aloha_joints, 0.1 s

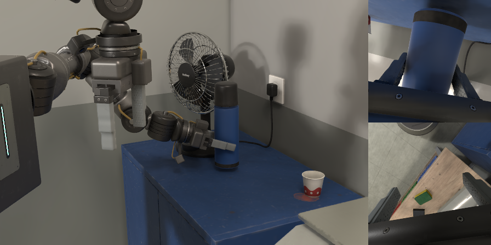R joints 154 -7 -118 101 -35 55 -150, 384 51 1244, 0 0 -100, 0 100 0, 110. L joints 73 104 -125 100 34 -17 92, 393 761 984, 87 39 -31, -41 91 0, 71. Torso joints 769. Camera 712 -664 1487, -29 91 -29, 95 30 -3
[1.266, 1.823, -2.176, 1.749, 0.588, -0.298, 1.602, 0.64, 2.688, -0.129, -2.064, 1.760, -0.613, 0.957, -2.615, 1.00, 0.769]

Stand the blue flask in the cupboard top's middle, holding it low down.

[1.264, 1.815, -2.192, 1.746, 0.611, -0.300, 1.600, 0.55, 2.688, -0.125, -2.064, 1.765, -0.613, 0.954, -2.613, 1.00, 0.769]
